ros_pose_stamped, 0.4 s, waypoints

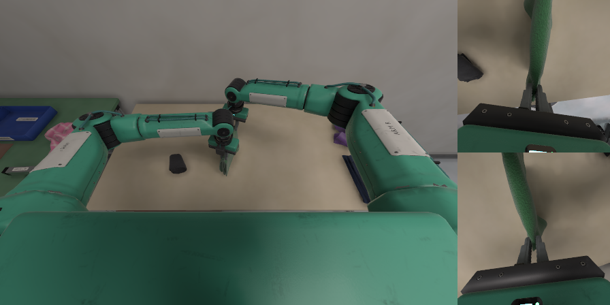R 642 -27 972, -1 0 -100, 33 95 0, 11. L 473 20 972, -1 0 -100, -33 -94 0, 9. Base. Head 0 57. Camera 127 0 1548, 54 0 -84, 0 -100 0
right_pose: {position: {x: 0.6424, y: -0.0274, z: 0.9715}, orientation: {x: -0.166, y: -0.986, z: -0.002, w: 0.003}}
right_gripper: {position: 0.0106}
left_pose: {position: {x: 0.4729, y: 0.0200, z: 0.9722}, orientation: {x: 0.986, y: -0.170, z: -0.004, w: 0.001}}
left_gripper: {position: 0.0087}
base: {forward: 0.0000, left: 0.0000, turn_left: 0.000}
head: {pan: 0.001, tilt: 1.000}

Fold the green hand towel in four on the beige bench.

right_pose: {position: {x: 0.6349, y: -0.0389, z: 0.9777}, orientation: {x: -0.285, y: -0.958, z: 0.000, w: 0.003}}
right_gripper: {position: 0.0052}
left_pose: {position: {x: 0.4834, y: 0.0561, z: 0.9782}, orientation: {x: 0.956, y: -0.292, z: -0.004, w: 0.001}}
left_gripper: {position: 0.0043}
head: {pan: 0.003, tilt: 0.999}
